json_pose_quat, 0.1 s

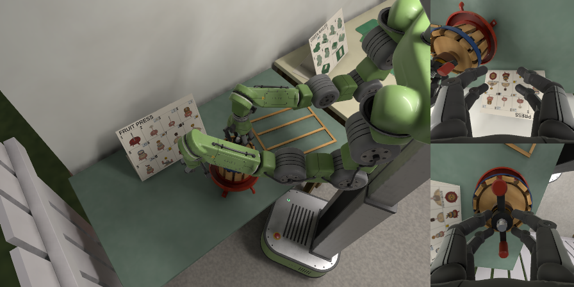R 464 100 250, 0 0 -100, -95 31 0, 32, tips 19 -24 147, 18 24 147, -18 24 147, -18 -24 146. L 559 267 270, 12 -30 -94, 63 76 -16, 51, tips 18 33 146, 18 -33 146, -18 -34 146, -18 33 146. Base. Camera 279 755 1220, 22 -51 -83, -92 -40 0
{"right": {"position": [0.464, 0.100, 0.250], "rotation": [0.002, -0.586, 0.811, 0.000], "gripper": 0.032, "thumb": [0.019, -0.024, 0.147], "index": [0.018, 0.024, 0.147], "middle": [-0.018, 0.024, 0.147], "ring": [-0.018, -0.024, 0.146]}, "left": {"position": [0.559, 0.267, 0.270], "rotation": [0.109, 0.323, 0.932, -0.126], "gripper": 0.051, "thumb": [0.018, 0.033, 0.146], "index": [0.018, -0.033, 0.146], "middle": [-0.018, -0.034, 0.146], "ring": [-0.018, 0.033, 0.146]}, "base": [0.000, 0.000, 0.000]}

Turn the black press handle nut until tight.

{"right": {"position": [0.464, 0.100, 0.242], "rotation": [0.000, -0.590, 0.808, 0.000], "index": [0.018, 0.024, 0.146]}, "left": {"rotation": [0.110, 0.324, 0.932, -0.125], "index": [0.018, -0.034, 0.146], "ring": [-0.018, 0.035, 0.146]}}
